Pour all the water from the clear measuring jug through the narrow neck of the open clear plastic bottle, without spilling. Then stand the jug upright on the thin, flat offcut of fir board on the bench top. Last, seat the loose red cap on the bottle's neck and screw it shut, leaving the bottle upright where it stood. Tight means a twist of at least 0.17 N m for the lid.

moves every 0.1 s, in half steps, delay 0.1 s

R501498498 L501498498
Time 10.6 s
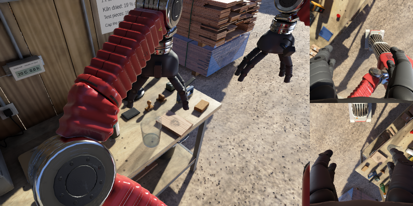C540 R588585389500600500400500504126t518426647i518574647m482574647r482426647e632561329 L502582352500600500600500496126t518574647i518426647m482426647r482574647e471561286

Le496504504
Le487512512
Le486514515
R498498499t500501500i500499500m500499500r500501500 L498500499t500499500i500502500m500502500r500498500
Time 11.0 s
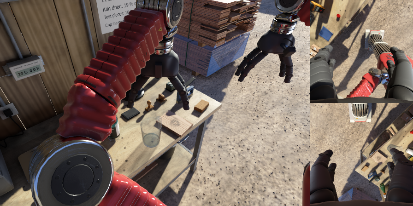C540 R589585389500600500400500504126t518426647i518574647m482574647r482426647e632560329 L502583352500600500600500496126t518574647i518426647m482426647r482574647e469562288

R496508498500504504500t500505500i500495500m500495500r500505500 L493508505504500500500t500495500i500505500m500505500r500495500
R496522498500510509500t500508500i500492500m500492500r500508500e540496505 L487520512510498503500i500505500m500505500r500495500
R493542501500520518500t500507500i500495500m500495500r500505500e571498511 L478540522518496504500t500495500i500505500m500505500r500495500
R487562503500530527500t500509502i500487503m500487503r500513503e596504514 L469560536527496504500t500496500i500504500m500504500r500496500
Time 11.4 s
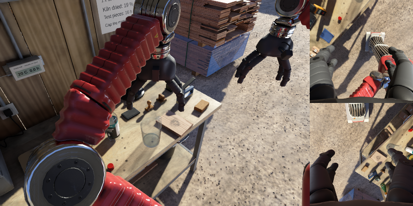C540 R587589389495600500401495510119t518432647i518567647m482567647r482433647e636560329 L499586355499600505600502497122t518569647i518431647m482431647r482569647e467564288

R481580502499536533500t500497500i500500499m500500499r500500499e613518521 L458578548533494505500
R478592500498540539500t500499499i500498499m500498499r500502499e620536529 L451590554537494507500t500493502i500512503m500512503r500488503
R478598500496542543500t500500498e619556535 L449596557539494506500t500502500i500500499m500500499r500500499
R479596501494542544500t500504501i500495501m500495501r500505501e605564532 L449594557541494507500t500499500i500503500m500503500r500497500e433614500
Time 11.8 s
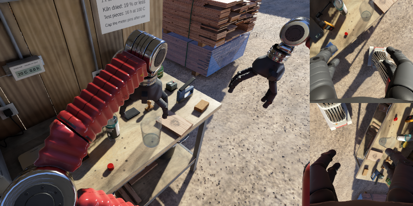C540 R582608390470595504412471537114t518434647i518563647m482563647r482437647e658564334 L490605366493595530600506502109t518564648i518438648m482438648r482562648e455577285

R481590502490538542500t500501500i500500499m500500499r500500499e582556523 L452588552539494506500t500502498i500495498m500495498r500505498e438624507
R479592501487536540500t500501500i500501500m500501500r500499500e568550516 L453588550538494505500t500500499e445642512
R482576500487528534500i500502499m500502499r500498499e547540513 L461572543531496504500e462634517
R488554501489520526500i500501500m500501500 L470554532523496503500e479612519
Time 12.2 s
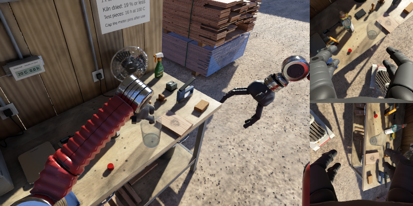C540 R577628390445583509438452562110t518437647i518562647m482562647r482438647e677576339 L479624379488583555599509508114t518565646i518435647m482436647r482564647e442604286

R493540501492516521500 L478540522519496503500
R494536499494512517500 L481534520516498504500e500634545
R491536500494512517500 L482534522514498503500e512636548
R490544502491514518500 L479542528517498502500e523630534
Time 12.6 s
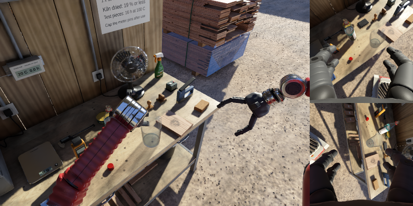C540 R575637390434574511454447571110t518437647i518563647m482563647r482437646e683582341 L474633385486574566599509511115t518566646i518435646m482435646r482565646e439632293

R488560501487518527500 L471558535523496503500
R483576498480522535500 L462574541530496504500
R479586501476522539500 L453584548536496505500
R479592503475522541500 L451590554538496504500
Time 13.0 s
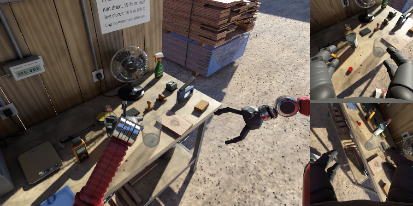C540 R570654391419556514480451585110t518437647i518563647m482563647r482437646e689598347 L466650396483557581599507515115t518566646i518435646m482435646r482565646e449671293

R481586502476520539500 L454584551536496505500
R482576500478516536500 L461574543531496504500
R484566501479512532500 L465566538530496504500
R485564499480510530500 L468562538529498501500
